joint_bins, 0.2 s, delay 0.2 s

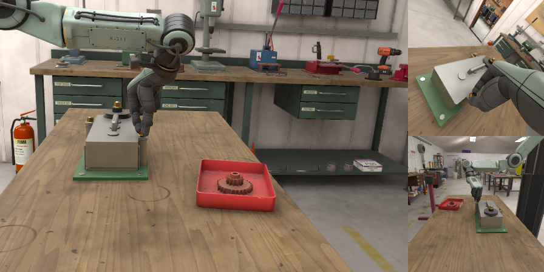R joints 74 33 57 33 -106 -114, 315 -472 107, 0 0 -100, 72 70 0, 2, tips 20 41 149, 21 70 151, 8 54 76, -13 52 67. Torso joints 834. Base. Camera -639 -775 364, 95 15 -26, 17 -98 6

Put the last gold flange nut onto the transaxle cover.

132 116 149 134 141 161 0 128 128 128 128 128 128 128 128 128 128 128 128 128 128 128 128
